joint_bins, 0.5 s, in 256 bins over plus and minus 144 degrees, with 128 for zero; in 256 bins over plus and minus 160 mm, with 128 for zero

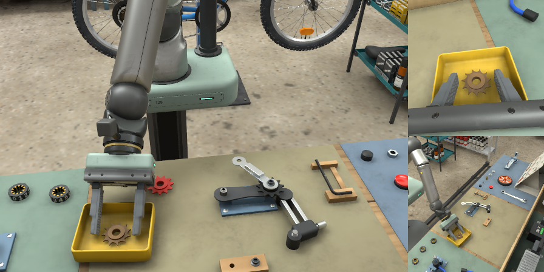R joints -10 33 -25 114 -20 -24 -151, 681 -110 900, 82 -14 -55, -17 -99 0, 56. Torso joints 440. Base. Camera 1128 -21 1426, -78 10 -62, 13 99 -1

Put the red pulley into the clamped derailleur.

128 127 128 128 127 129 128 131 128 128 128 128
